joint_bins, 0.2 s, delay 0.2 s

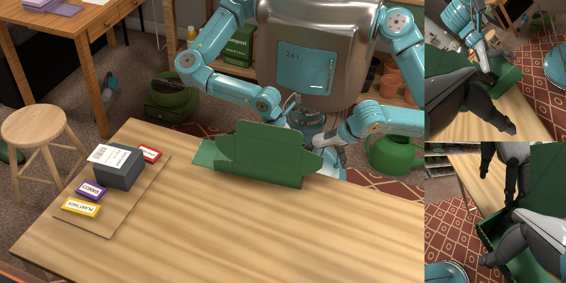R joints 78 20 -88 105 61 -61 63, 406 62 748, -46 19 -87, 79 54 -30, 71, tips 15 3 124, 19 88 126, 6 90 124. L joints 55 43 -41 113 78 -84 -32, 463 156 805, 1 9 -100, -10 99 9, 96, tips 15 13 123, 21 -106 124, 5 -103 124. Torso joints 186. Base. Camera 1398 247 1728, -66 -32 -68, -42 91 -2

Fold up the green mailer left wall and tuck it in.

128 128 128 128 128 128 128 191 128 128 128 128 128 128 128 128 128 128 128 128 128 128 128 128 255 128 128 128 128 128 128 127 124 127 128 128 128 128
